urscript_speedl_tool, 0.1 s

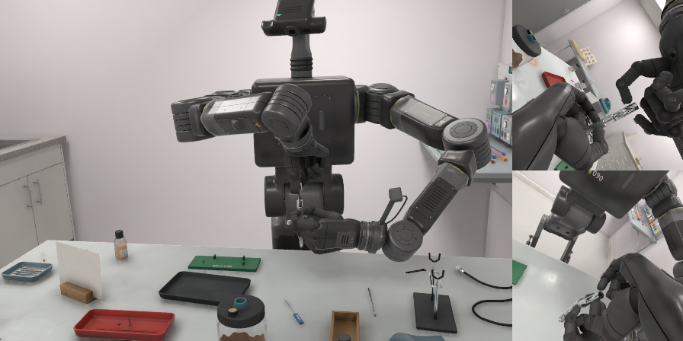R 82 279 932, 4 99 10, 37 -10 92, 8, tips 17 31 106, 18 63 108, 6 43 74, -10 40 66, -22 39 60. L 71 326 938, -70 -21 68, 70 -2 72, 0, tips 18 -36 106, 19 -55 108, 7 -45 62, -11 -43 55, -23 -42 51. Base. Camera 502, -1 24 97, 100 4 0

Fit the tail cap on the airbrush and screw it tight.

speedl(in_tool([0.004, 0.007, 0.004, 0.00, 0.08, -0.99]), a=5) # right
rq_move(235) # right
set_thumb([0.000, 0.000, 0.000]) # right
set_index([0.000, 0.000, 0.000]) # right
set_middle([0.000, 0.000, 0.000]) # right
set_ring([0.000, 0.000, 0.000]) # right
set_little([0.000, 0.000, 0.000]) # right
speedl(in_tool([0.000, -0.001, 0.004, 0.00, 0.00, 0.00]), a=5) # left
rq_move(255) # left
set_thumb([0.000, 0.000, 0.000]) # left
set_index([0.000, 0.000, 0.000]) # left
set_middle([0.000, 0.000, 0.000]) # left
set_ring([0.000, 0.000, 0.000]) # left
set_little([0.000, 0.000, 0.000]) # left
set_base([0.000, 0.000, 0.00])
